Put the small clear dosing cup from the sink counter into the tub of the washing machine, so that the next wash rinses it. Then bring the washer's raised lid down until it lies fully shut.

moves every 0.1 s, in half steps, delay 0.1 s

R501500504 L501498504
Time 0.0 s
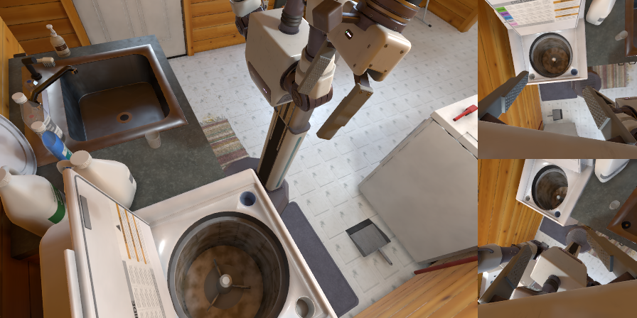C556 R496562414515590460411530535104e488546489 L538571323474595484491514599104e549541389

L503498503
L506502501500496498500
L511506498503492497500
R503498503 L515512495503486495500
L522516493506482493500
L529520490507476489500
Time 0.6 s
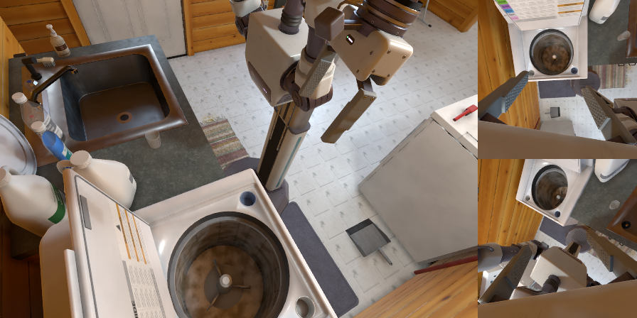C556 R496562414515590460411530535104e488546489 L539573322478596485485512598104e548542388

L538524488510470486500
L544528488510464484500
L550530489511456480500
L558530491509450478500
L565530495508446473500
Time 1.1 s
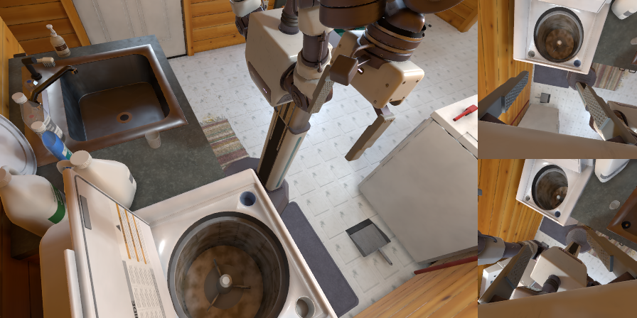C556 R496562414515590460411530535104e488546489 L549579319494599489459508591104e543544384

L572528499507442471500
L577524504507436469500
L582520511504430466500
L584512520501428461500
L586502528498424456500e447542463
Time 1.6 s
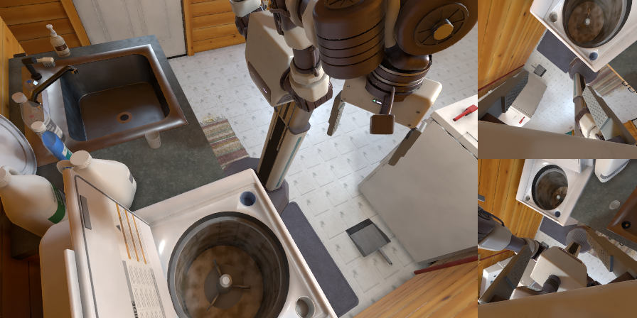C556 R496562414515590460411530535104e488546489 L566586318522597499422519559104e533550376

L583492538495420454500e445546462
L579480549487418450500e445552462
L572470560482416444500e441558461
L562458570479416440500e441564461
L551446580474414434500e440572459
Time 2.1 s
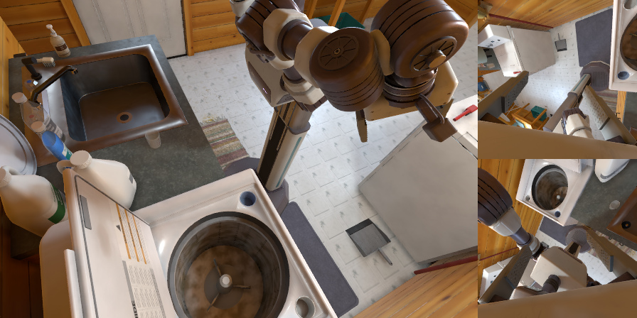C556 R496562414515590460411530535104e488546489 L585582328554582517417555498104e522560368

L534436590467416431500e442578460
L516428596462418425500e447586457
L501424601463422423500e454592450
L484420603465426420500e466600436
L466422601468430416500e481608426
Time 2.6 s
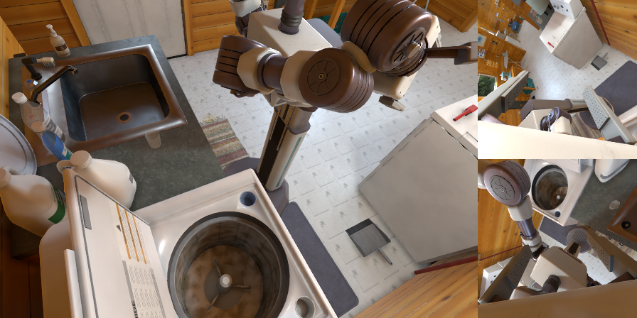C556 R496562414515590460411530535104e488546489 L590566349574552543481577439104e509577359

L442424597471434413500e495612419
L414428595472434409500e512620414
L382436591473438405500e522624417
L350454588472442401500e531626421
L328480585469448396500e537624429
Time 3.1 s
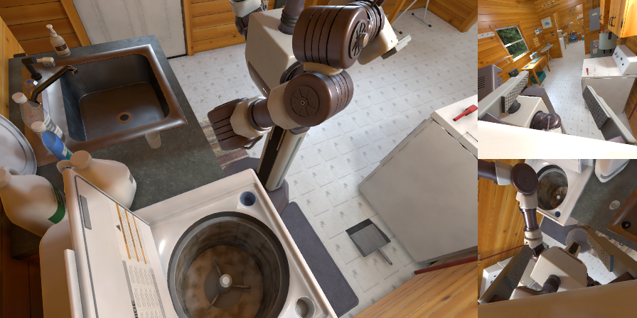C556 R496562413515590460411530535104e488546489 L571550371567513574564542435104e508602342

L324514584459452396500e550604436
L346554585445458401500e561574441
L383590587428466405500e568538446
L419618582417474408500e574516450
L445630567415480408500e575502454
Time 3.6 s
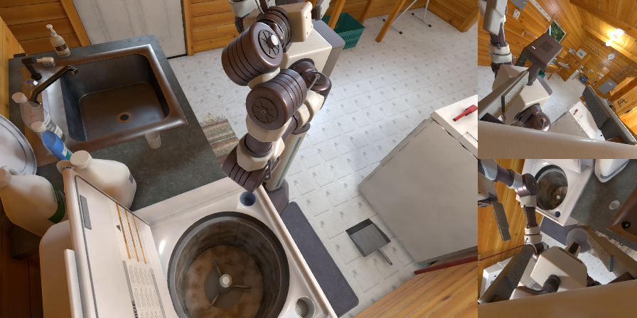C556 R496562414515590460411530535104e488546490 L535560390542506590581453465104e519623328

L460640548416480404500e578496459
L465642535420478403500e575492462
L457632535434474413500e562492473
L431622556450470435500e528486486
L400618583462464460500e493482503
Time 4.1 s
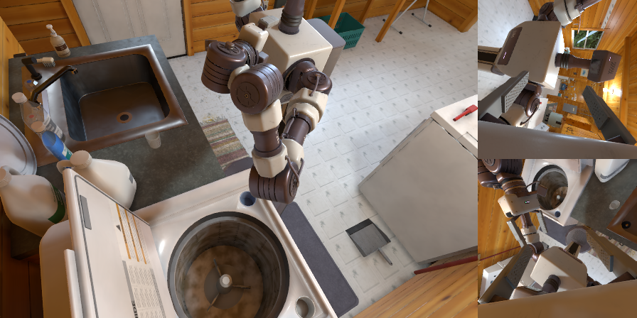C556 R496562414515590460411530535104e488546489 L523592401542530586523405522104e533623320

L375624604467460482500e470474515
L368630606468460497500e456472520
L373642595468460505500e457474527
L386648576465464510500e455474524
L398656558462466514500e454474530
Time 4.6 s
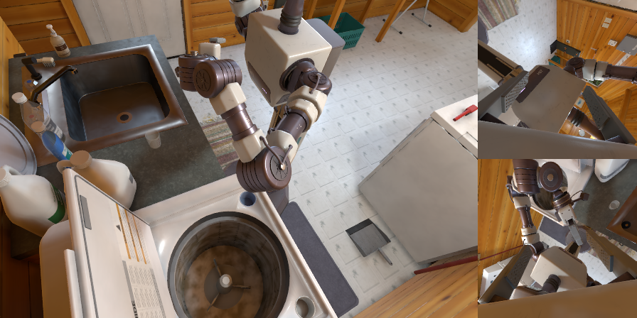C556 R496562414515590460411530535104e488546490 L495624423520548585499413550104e527619323

L411654539461468516500e459476527
L423654521461470517500e464476529
L434648503458474521500e466474529
L438638492457478525500e464476531
L441626482459482527500e464478532
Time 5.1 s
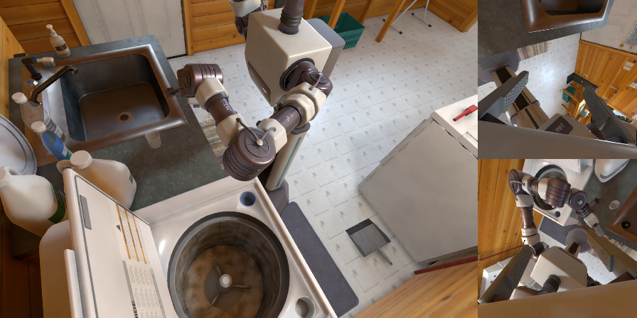C556 R496562414515590460411530535104e489546489 L476661428495574567493433574104e517614330

L444606476462486530500e465482533
L446590475464490532500e465482533
L448574475467494533500e467484535
L450558476469498534500e467488537
L453548474469500534500e469488534
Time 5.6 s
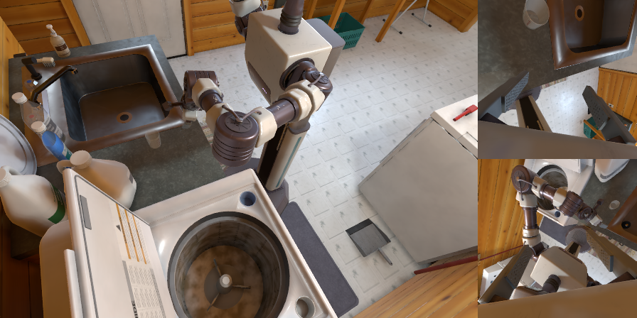C556 R496562414515590460411530535104e488546489 L463686422472586543498455589104e509610338

L455538475470500532500e469488536
L459532474472500530500e474488533
L463524473475502529500e479490530
L471518475476502525500e482492523
L475514474478502524500e482496524
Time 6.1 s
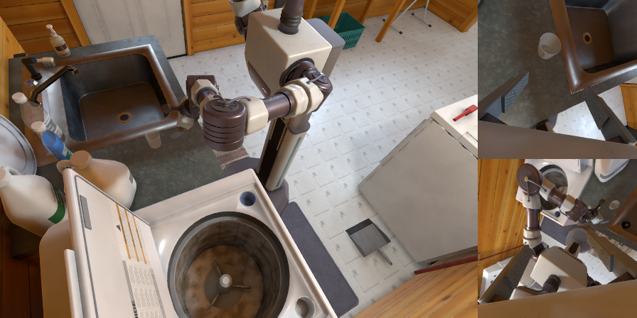C556 R496562414515590460411530535104e489546489 L453695416451584523506477597104e503607345

L479510477480502522500e485496521
L480508479481502518500e488494518
L484504482484502515500e487496520
L485502484487502513500e490498514
L491500488489502512500e494500509
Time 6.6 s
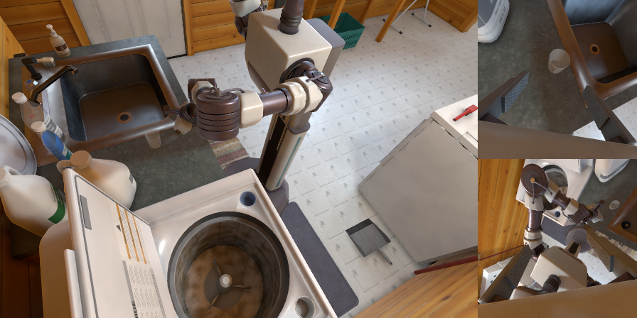C556 R496562414515590460411530535104e489546490 L448697410439578512510493599104e499605351

L494500490491502510500e494502507
L496498491492500508500
hold
L500498500498500501500
hold
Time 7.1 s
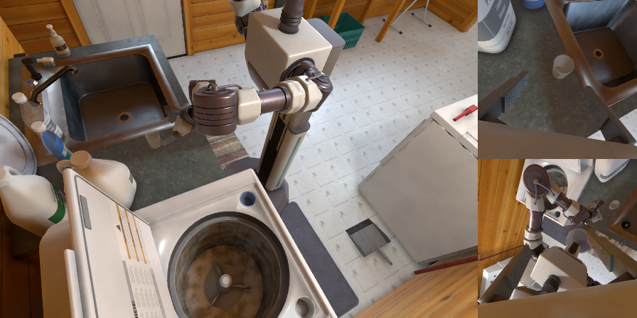C556 R496562414515590460411530535104e489545490 L446697408434575508511500599104e498605353

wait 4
L504498501
L506498501
hold
hold
hold
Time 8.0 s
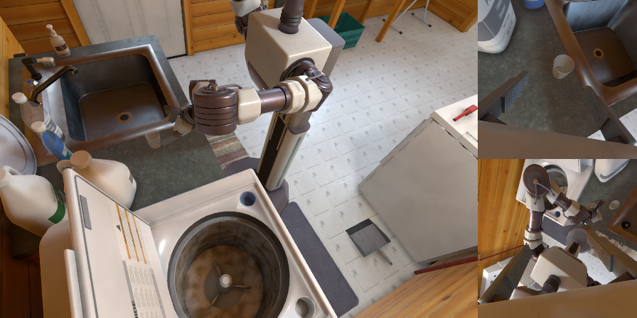C556 R496562414515590460411530535104e489545490 L446697408434575508512500599104e498605353

L490508508500500500476
L478518515
L463532524
L455538524
L449550523
